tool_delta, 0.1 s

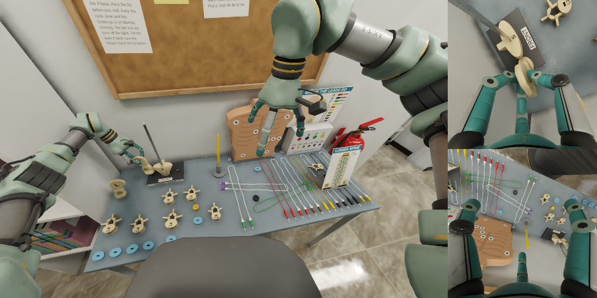R 127 250 325, 0 100 0, -100 0 -2, 142, tips 0 -82 147, 71 41 147, -71 41 147. L -406 536 485, 38 92 6, 19 -2 -98, 7, tips 0 16 146, 7 -6 143, -7 -6 143. Base. Camera 1470, 0 69 72, 100 0 0

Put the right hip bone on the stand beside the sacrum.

R499500500500500500500t500500500 L501498518499501501493t500479489i499514496m502514495 B500500500
